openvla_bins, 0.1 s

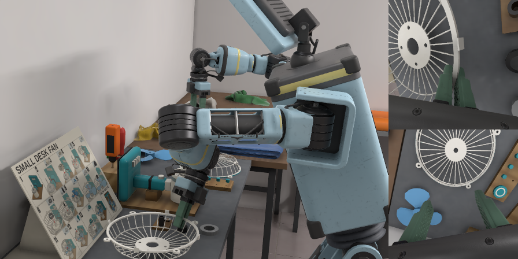R 12 -71 2213, -5 97 26, 43 25 -87, 64. L -43 265 1612, -35 92 -17, 50 34 80, 5. Base. Camera 734, 5 -96 -26

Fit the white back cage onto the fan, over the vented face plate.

128 128 128 128 128 128 148 131 119 133 127 139 131 0 128 128 128
